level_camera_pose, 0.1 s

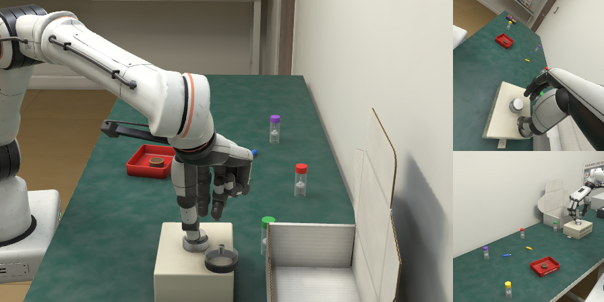R -36 541 960, 2 100 3, 31 -3 95, 58, tips 21 27 177, 34 106 178, 9 106 178, -14 58 87, -31 57 78. Camera 1472, 0 40 92, 100 -1 0
R491635490502600503531497595058t500500500i500500500m500500500r500500500l500500500

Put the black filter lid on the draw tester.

R497634483501600501531498595060t500498500i499501500m500501500r500500503l501499506
